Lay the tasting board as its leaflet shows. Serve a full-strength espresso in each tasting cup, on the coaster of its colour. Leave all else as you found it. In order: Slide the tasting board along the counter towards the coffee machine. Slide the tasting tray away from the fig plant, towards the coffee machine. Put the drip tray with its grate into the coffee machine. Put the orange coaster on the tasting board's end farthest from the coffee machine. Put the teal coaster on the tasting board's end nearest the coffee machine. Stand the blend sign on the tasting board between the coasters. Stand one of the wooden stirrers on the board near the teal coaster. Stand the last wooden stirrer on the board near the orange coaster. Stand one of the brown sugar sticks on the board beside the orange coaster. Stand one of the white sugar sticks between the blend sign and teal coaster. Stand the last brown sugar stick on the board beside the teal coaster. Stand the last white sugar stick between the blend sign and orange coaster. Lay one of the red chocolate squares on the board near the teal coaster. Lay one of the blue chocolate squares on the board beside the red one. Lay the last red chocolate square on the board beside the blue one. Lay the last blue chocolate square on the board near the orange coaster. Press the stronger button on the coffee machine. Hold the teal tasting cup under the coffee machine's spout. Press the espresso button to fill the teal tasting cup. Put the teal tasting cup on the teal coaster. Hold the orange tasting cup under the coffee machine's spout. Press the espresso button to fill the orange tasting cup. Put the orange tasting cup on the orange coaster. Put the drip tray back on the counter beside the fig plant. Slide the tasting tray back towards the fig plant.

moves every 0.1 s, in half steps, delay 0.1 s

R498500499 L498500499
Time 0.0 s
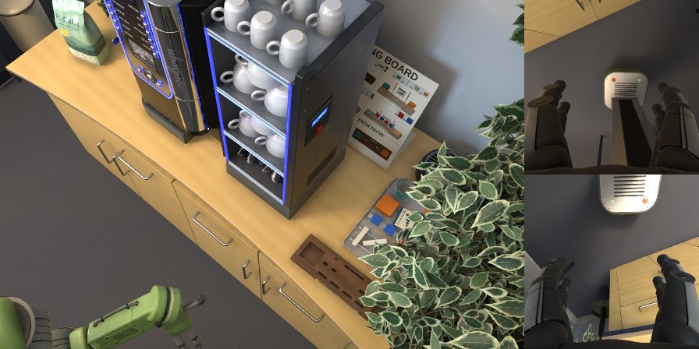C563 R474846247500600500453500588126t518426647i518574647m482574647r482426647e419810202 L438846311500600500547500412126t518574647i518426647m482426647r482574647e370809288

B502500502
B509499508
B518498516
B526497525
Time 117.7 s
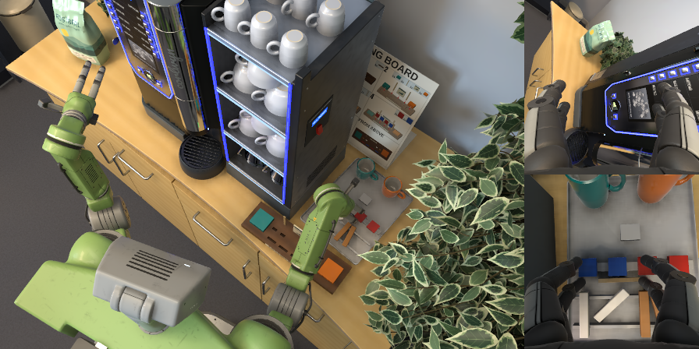C563 R560864409529589534572503431083t518450647i518549647m482550647r482450646e512834321 L379762448492544589546422543126t518574647i518426647m482426647r482574647e390809377

R499512498
hold
R500506496
R505506492
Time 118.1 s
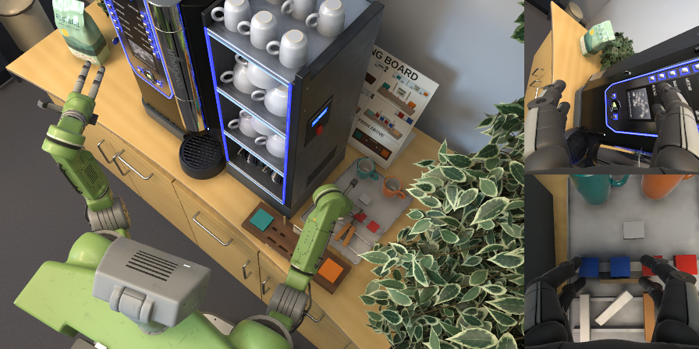C563 R560864409530589534573502431083t518450647i518549647m482550646r482450646e512835321 L379762448492544589546422543126t518574647i518426647m482426647r482574647e390809377

R510506488
R516506481
R521506475501502502500
R524506472m500502501
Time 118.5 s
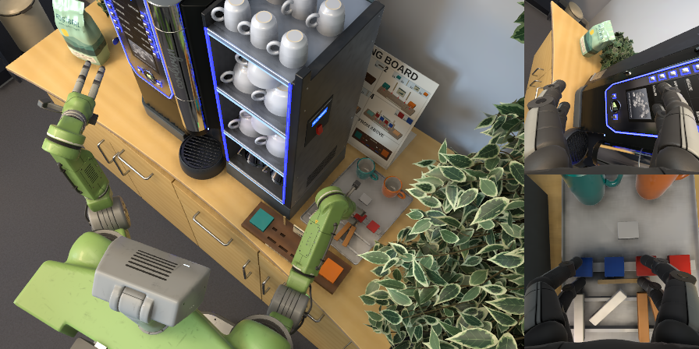C563 R564864405530589534572502431083t518450647i518549647m482547646r482450646e513835319 L379762448492544589546422543126t518574647i518426647m482426647r482574647e390809377

R527506470m500503501
R527506470500502500500m500504501
R529506468m500505501
R527506469501502502500
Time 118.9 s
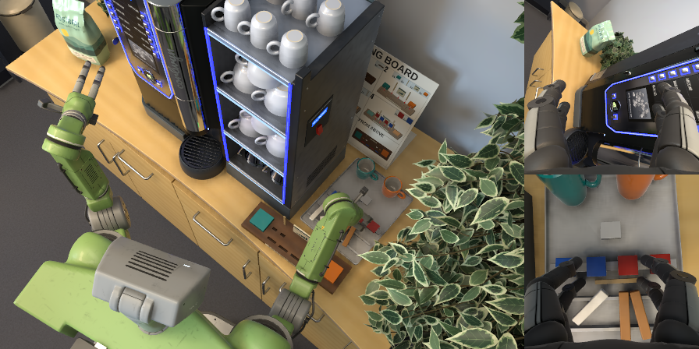C563 R568864400531589534571502430083t518450647i518549647m482548647r482450646e514836316 L379762448492544589546422543126t518574647i518426647m482426647r482574647e390809377

R527506469m500505500
R526508471501502502500
R524508474m500505500
R519506478
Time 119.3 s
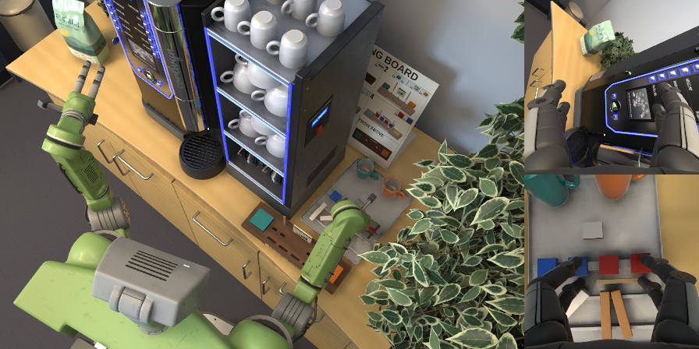C563 R573864395531589533571502429083t518450647i518549647m482549647r482450646e515836314 L379762448492544589546422543126t518574647i518426647m482426647r482574647e390809377

R515506482
R508506488503502501500
Rm500503500
R501498497501500502500
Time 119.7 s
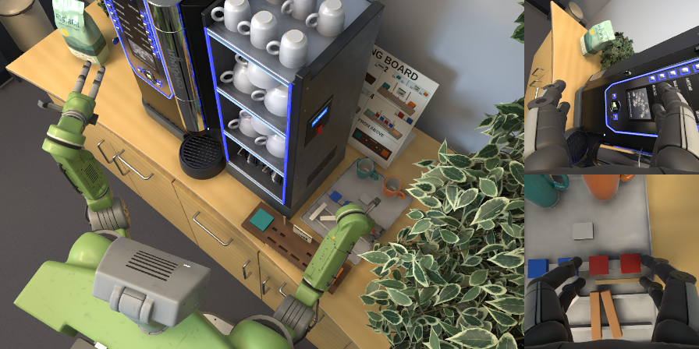C563 R575864393531589534570502429083t518450647i518549647m482552647r482450646e515837313 L379762448492544589546422543126t518574647i518426647m482426647r482574647e390809377

R499488498m500501500
R499472498m500499500
R496462501m500497500
R493460503
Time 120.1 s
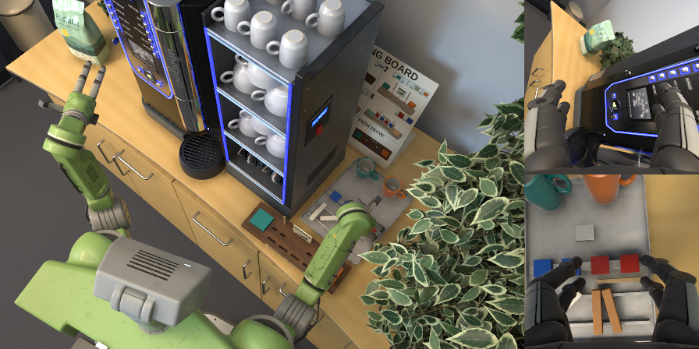C563 R575860394530589534570503429083t518450647i518549647m482552647r482450646e516835314 L379762448492544589546422543126t518574647i518426647m482426647r482574647e390809377

R491464504
R496476501
R500492500m500499500
hold
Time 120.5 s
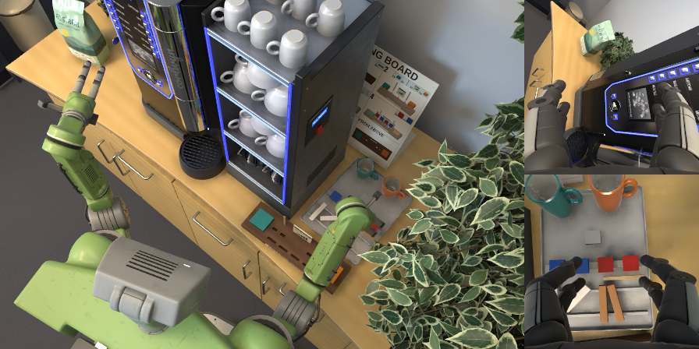C563 R574855394530589534570503429083t518450647i518549647m482551647r482450646e517833315 L379762448492544589546422543126t518574647i518426647m482426647r482574647e390809377

hold
Ri500501500
Rt500496501i500504501m500503501r500497501
Rt500489501i500511501m500510501r500490501
Rt500481500i500515501m500517500r500485501
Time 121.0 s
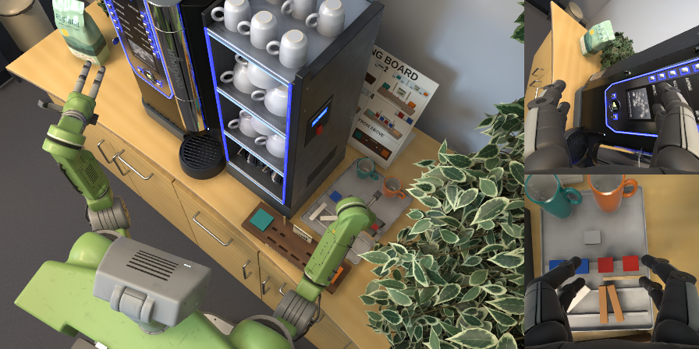C563 R574855394530589534570503429094t518445648i518555648m482555648r482446647e517833315 L379762448492544589546422543126t518574647i518426647m482426647r482574647e390809377

Rt500481499i500515500m500516500r500485500
Rt500489499i500510500
Rt500496499i500509499m500507499r500491499
Ri500505499m500504499
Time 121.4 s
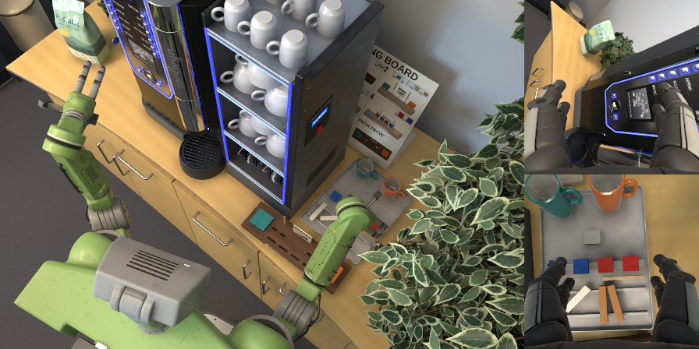C563 R574855394530589534570503429126t518427647i518571647m482571647r482429647e517833315 L379762448492544589546422543126t518574647i518426647m482426647r482574647e390809377

Rt500498499
R499498498500502500500t500505500i500498500m500498500r500503500
R502500495500508500500t500513500i500492500m500491500r500509500
R504500492501514502500t500513500i500489500m500488500r500511500
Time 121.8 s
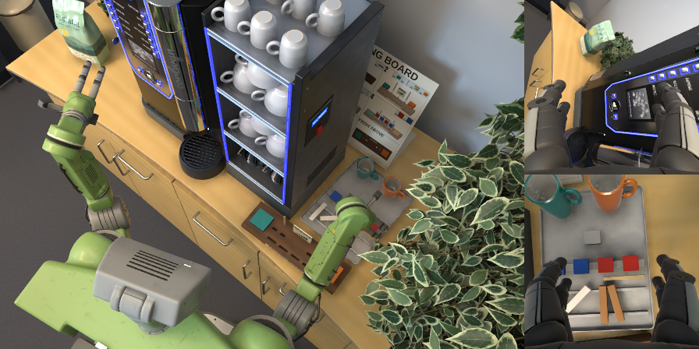C563 R574855394531589533568503427121t518433647i518570647m482569647r482431647e516832316 L379762448492544589546422543126t518574647i518426647m482426647r482574647e390809377

R505500490500522504500t500509500i500490500m500489500r500511500
R508500488500528504500t500505500i500490499m500489499r500511499
R510500488500530504500t500504500i500490499m500489499r500511499
R510500486500532504500t500504500i500489500m500489500r500511500
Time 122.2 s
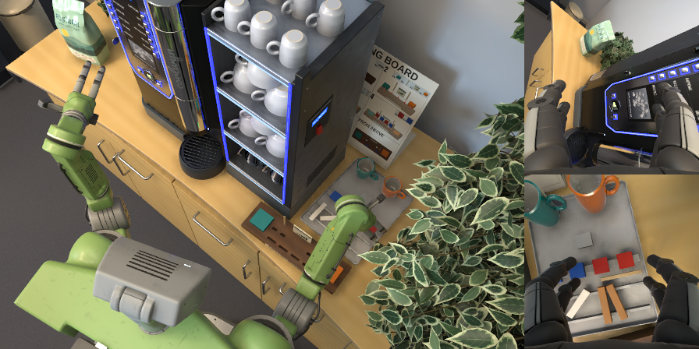C563 R576855392534590525551505414094t518444647i518554646m482552646r482447646e517832317 L379762448492544589546422543126t518574647i518426647m482426647r482574647e390809377

R508500486500532504500t500505500i500488500m500487497r500513498
R508502486498532507500t500507500i500488495m500487492r500513493
R510502486498532507500t500508500i500488491m500487487r500513488
R510500488500532504500t500509498i500488485m500488488r500512487
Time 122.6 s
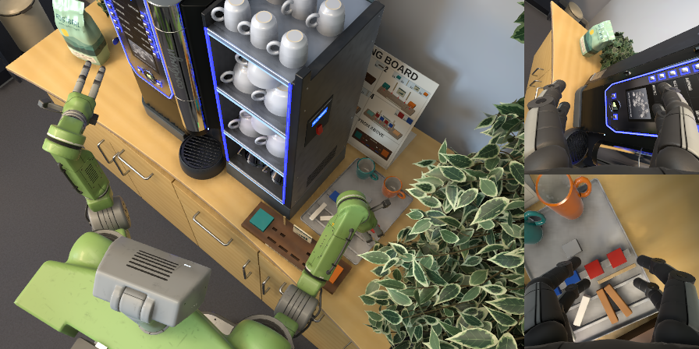C563 R578856389535592516528506404069t518453647i518538640m482535636r482465637e518830319 L379762448492544589546422543126t518574647i518426647m482426647r482574647e390809377

R510502488500532504500t500509494i500489488m500489492r500511491
R508500486500532504500t500509491i500490494m500490497r500510496
R510500486500532504500t500509488i500490498m500491499r500509499
R510500488498532505500t500511490i500488500m500488500r500512500
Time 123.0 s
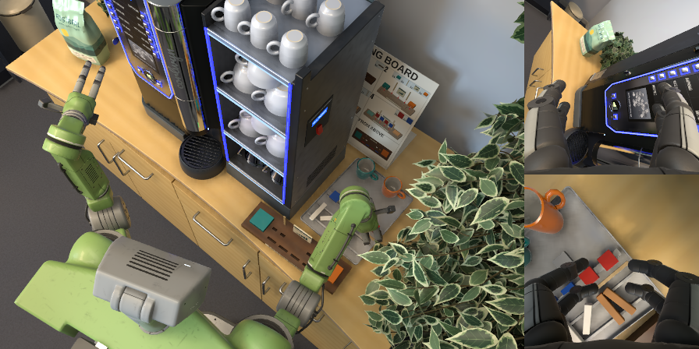C563 R580856386535593507504506400042t518466635i518524631m482522631r482477631e520828321 L379762448492544589546422543126t518574647i518426647m482426647r482574647e390809377

R510500486498532505500t500509494i500488500m500495500r500507500
R510500486500532504500t500508498i500495500m500495500r500506500
R510502486500532506500t500507499i500495499m500496499r500504499
R510500488500532506500t500511500m500496500r500503500
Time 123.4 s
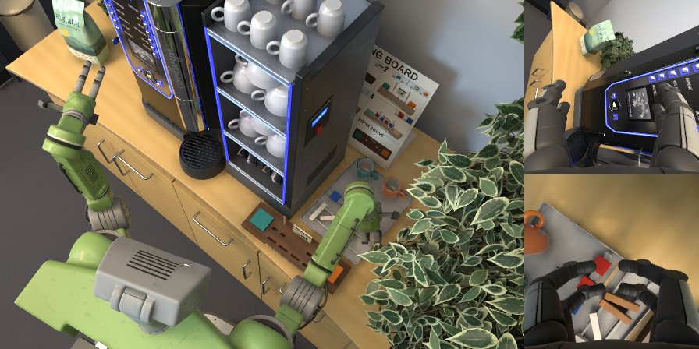C563 R582857383531595499480505402022t518477631i518515631m482515631r482485631e522826324 L379762448492544589546422543126t518574647i518426647m482426647r482574647e390809377

R510500488500532504500t500502499i500497499m500497499r500503499
R508502486500532504500t500506497i500489495m500489495r500511495
R508502486500532504500t500504500i500500501m500499500r500501500
R510500486498532505500t500505501m500503502r500497502
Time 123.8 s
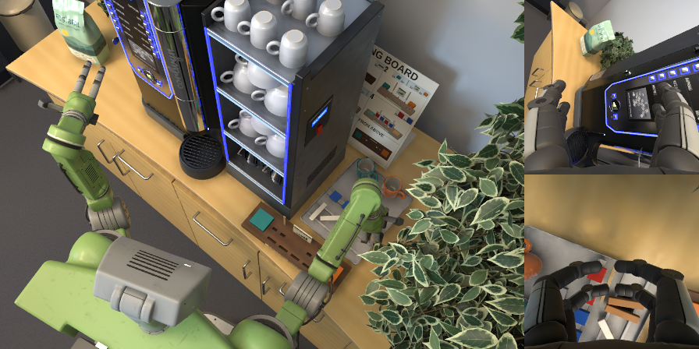C563 R583857381528596492459504409010t518484629i518509628m482509628r482491628e525823326 L379762448492544589546422543126t518574647i518426647m482426647r482574647e390809377

R511500485498532507500m500505502r500495502
R510500486500532506500
R508500488500528504500i500501500m500501500r500499500
R507500489500524504500
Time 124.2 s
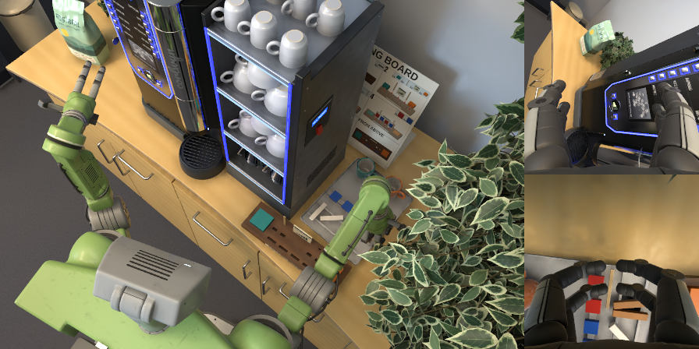C563 R585857379521597486439501421012t518486631i518514631m482514630r482486630e529820328 L379762448492544589546422543126t518574647i518426647m482426647r482574647e390809377

R507500491501520502500
R505500492501514502500
R502502495
R499506498500502500500
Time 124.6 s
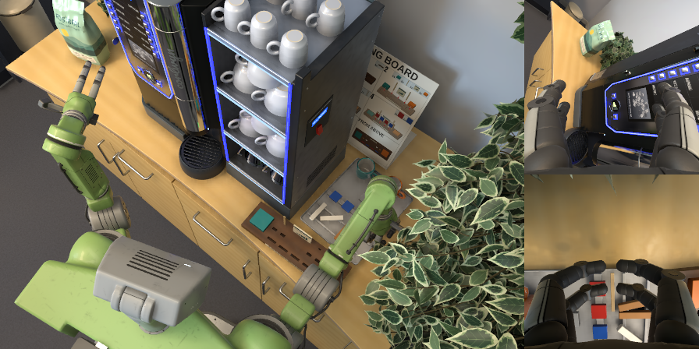C563 R587858377518597484431500427012t518486631i518514631m482514630r482486630e530819329 L379762448492544589546422543126t518574647i518426647m482426647r482574647e390809377

R499508498
R499508498
R499508498
R499506498
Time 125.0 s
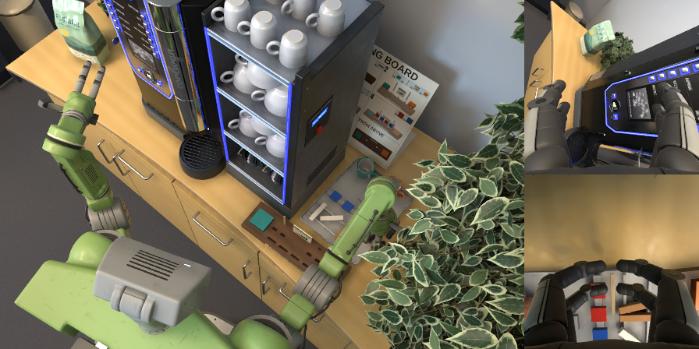C563 R586860378518597483431500428012t518486631i518514631m482514630r482486630e530820329 L379762448492544589546422543126t518574647i518426647m482426647r482574647e390809377

R499506496
R499508496
R499510498
R499508498
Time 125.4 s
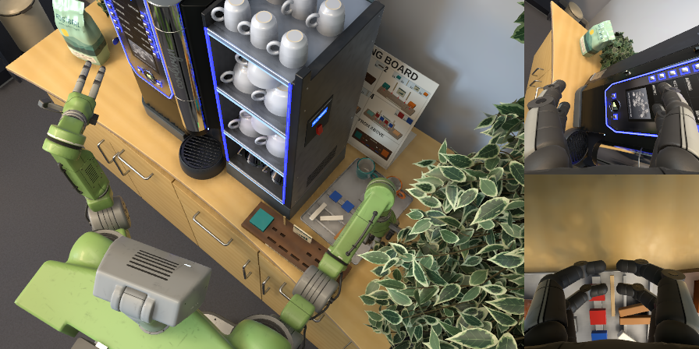C563 R587861377518597483431501428012t518486631i518514631m482514630r482486630e530821329 L379762448492544589546422543126t518574647i518426647m482426647r482574647e390809376

R499512498
R499516498
R499518496
R499522496
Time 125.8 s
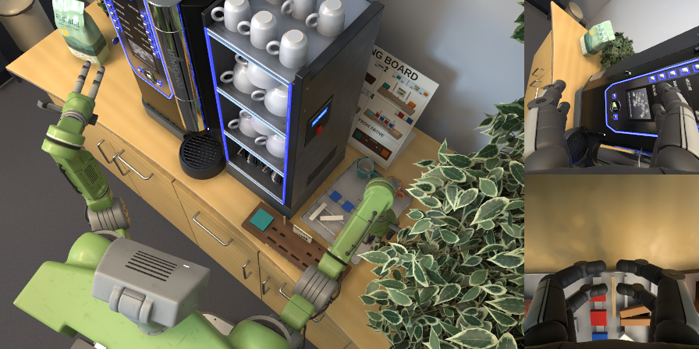C563 R587861377519597483431501428012t518486631i518514631m482514630r482486630e530821329 L379762448492544589546422543126t518574647i518426647m482426647r482574647e390810377

R497526497
R497528497
hold
hold
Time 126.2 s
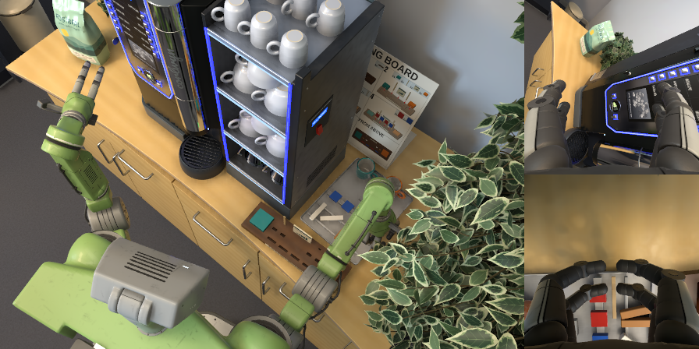C563 R587861378520596483431501428012t518486631i518514631m482514630r482486630e530821329 L379762448492544589546422543126t518574647i518426647m482426647r482574647e390810377

R490512502
R483498506
R478490515
R470484522
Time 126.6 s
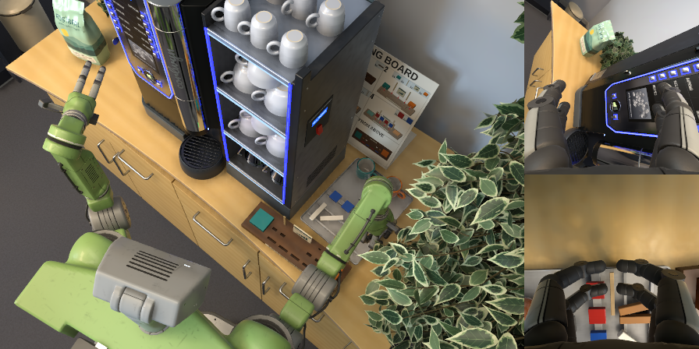C563 R583861381518597483431500428012t518486631i518514631m482514630r482486630e529821330 L380762449491544589546422543126t518574647i518426647m482426647r482574647e390810377

R461488527
R461494527502504499500
R475498518507530495500
R491500505512560491500e499498509
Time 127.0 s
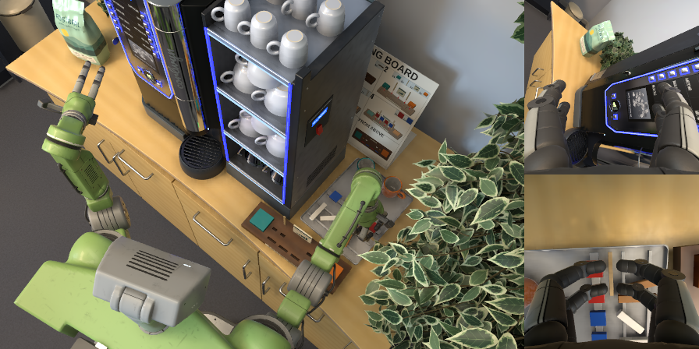C563 R577860385518597483425503434012t518486631i518514631m482514630r482486630e526820333 L379762448492544589546422543126t518574647i518426647m482426647r482574647e390809376

R500498500517584487500e501496504
R501498497518598485500e501496504
R500500496519606482500e501500504
R500498496519608482500e501502504
